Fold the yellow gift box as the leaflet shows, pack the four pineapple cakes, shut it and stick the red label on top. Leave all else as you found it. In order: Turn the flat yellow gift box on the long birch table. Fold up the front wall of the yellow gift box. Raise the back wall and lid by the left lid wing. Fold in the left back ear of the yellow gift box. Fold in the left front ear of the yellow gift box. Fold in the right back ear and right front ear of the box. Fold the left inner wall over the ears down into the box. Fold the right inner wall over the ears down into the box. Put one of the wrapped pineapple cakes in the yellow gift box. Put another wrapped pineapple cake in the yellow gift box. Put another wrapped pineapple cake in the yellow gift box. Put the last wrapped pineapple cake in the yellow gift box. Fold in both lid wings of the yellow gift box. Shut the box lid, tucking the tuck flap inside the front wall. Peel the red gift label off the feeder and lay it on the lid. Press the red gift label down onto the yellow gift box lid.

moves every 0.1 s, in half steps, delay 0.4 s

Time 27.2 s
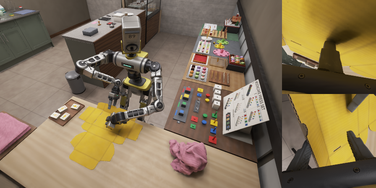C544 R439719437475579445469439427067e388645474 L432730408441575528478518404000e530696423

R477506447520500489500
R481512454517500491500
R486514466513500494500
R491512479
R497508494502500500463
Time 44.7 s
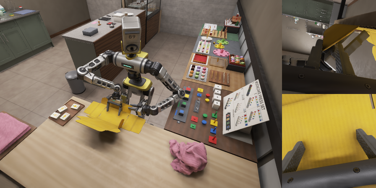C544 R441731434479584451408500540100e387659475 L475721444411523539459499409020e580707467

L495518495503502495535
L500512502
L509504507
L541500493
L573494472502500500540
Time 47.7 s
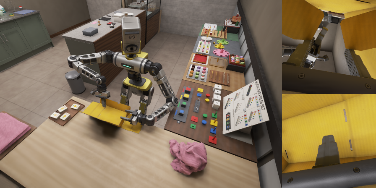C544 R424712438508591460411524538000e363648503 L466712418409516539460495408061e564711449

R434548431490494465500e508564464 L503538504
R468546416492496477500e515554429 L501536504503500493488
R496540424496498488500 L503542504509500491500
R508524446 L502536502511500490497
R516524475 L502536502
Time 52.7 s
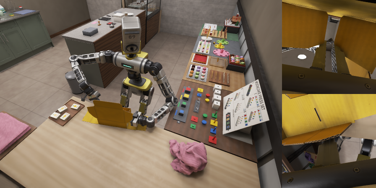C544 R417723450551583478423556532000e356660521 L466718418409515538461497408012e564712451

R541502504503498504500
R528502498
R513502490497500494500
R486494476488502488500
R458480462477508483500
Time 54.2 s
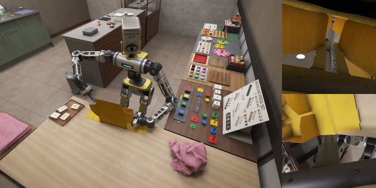C544 R401717457556574462431567529000e355660546 L466719418409515538462499408011e564712451

R477518522
R493508507
hold
hold
R511488490495484509500
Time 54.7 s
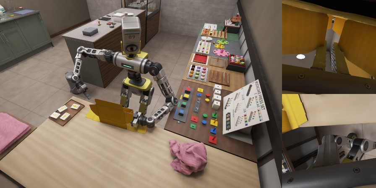C544 R382731476556569454435571527000e360659564 L466719418409515538462499408011e564712451

R525474480491464518500
R538460472488444526500
R547454466485430533540
R553456461484424537540e478498425
R558464456484422537535e480494410
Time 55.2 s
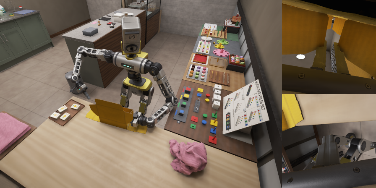C544 R382731477556570456432569524000e360659564 L466719418409515538462499408011e564712451

R563482451482422537500e485496393 L499524508
R569500449482422537500e492494384 L499526508
R572510444484424537500e504496370
R574514442484424537500e517496364
R576518441483424535500e529496366
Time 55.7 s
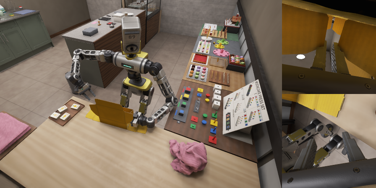C544 R393721469554581478417548473050e356660548 L466719418409515538462499408011e564712451

R576516443483430533500e541494374
R574510456489456522500e541498400
R568504469e535500430
R560502480500498500500e527498451
R556502483500500498492
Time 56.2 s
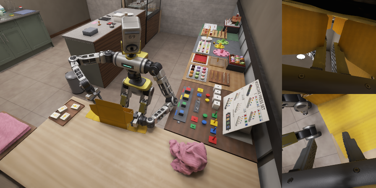C544 R414722453529596497453511412050e358658514 L466719418409515538462499408012e564712451

R553502490
R546498495499498496470
R539498502
R522500509500500498487
R509500509
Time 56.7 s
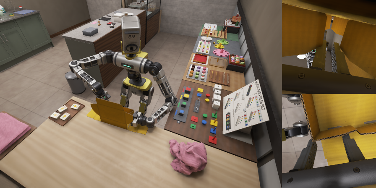C544 R430723445519598497470503405042e367658495 L466719419409515539461499408012e564712451

hold
L500502500
hold
R497502507500504500500
R496502513500508500500 L500502500500500500488
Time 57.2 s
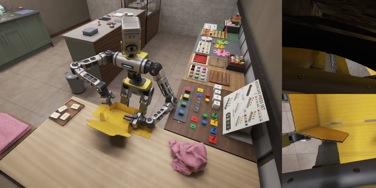C544 R438723446520598497471503404000e370658491 L466722419410517539460500408012e563713451

R495500519500510498500
R496500523500512498500 L500500500
R494500523500512500500
R495500519500510502500
R496500511500506500500
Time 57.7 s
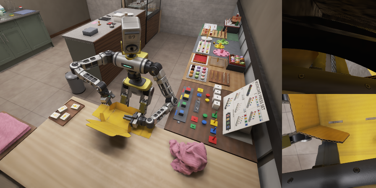C544 R437723447520598496468503405000e369658492 L466722419410518539460500408000e563712451

R499502504500502500530
R496502499
R487500496500500500540
R471500498500500500514
R456500505500500500505
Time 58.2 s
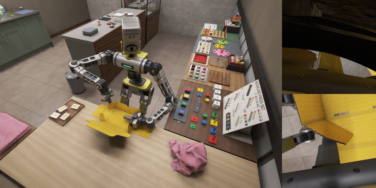C544 R436723452520598494460503408000e366658496 L466722419410518539460500408000e564712451

R444500519
R436500530502504498500
R437494538508530485500e464496591
R442488542511558470460
R446484543514572463460
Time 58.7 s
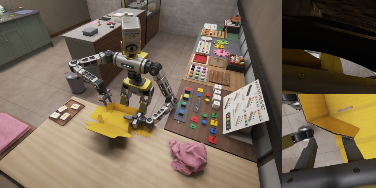C544 R430723452520598494460503408048e364658500 L466722419410518539460500408000e564712451

R446488543516574461460
R443498539516574461488
R441510536514574461500
R436524532514574461500
R434534531516574461500
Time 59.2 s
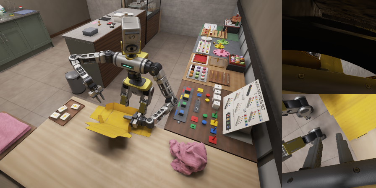C544 R414721462535593491433519428012e355659526 L466722419410518539460500408000e564713451

R434540531516572463500
R436540530515570465500
R447532525512556472500
R462522516507540481500
R481512507504520489500
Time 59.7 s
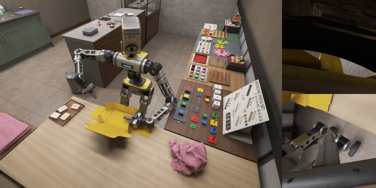C544 R398724472555579471417554489000e357660556 L466722419410518539460500408000e564713451

R494504503501506496500
R500500500500500500500
hold
hold
hold
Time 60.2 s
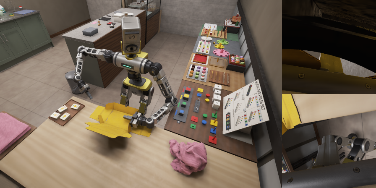C544 R386731477554569453435571529000e361659566 L466722419410518539460500408000e564713451

R502500502 L500498502
hold
R502500502 L500498502
hold
hold
R504474497509506491500 L507500495
